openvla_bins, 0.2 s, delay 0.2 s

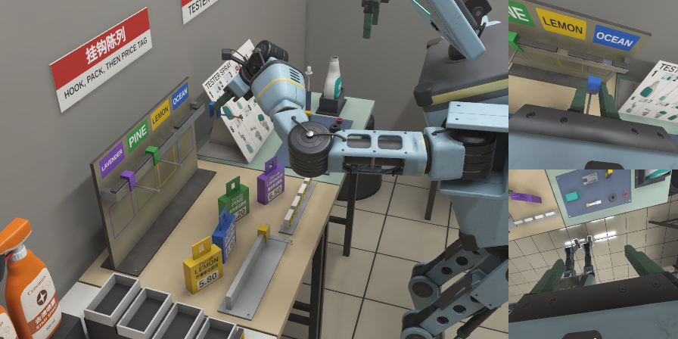R 337 -412 1621, 2 83 55, 34 -52 78, 110. L -95 -182 1532, -65 48 60, 34 -52 79, 23. Base. Camera 997, -2 -84 -55

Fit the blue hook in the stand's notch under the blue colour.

128 128 128 128 128 128 255 109 122 140 128 128 128 0 128 128 128
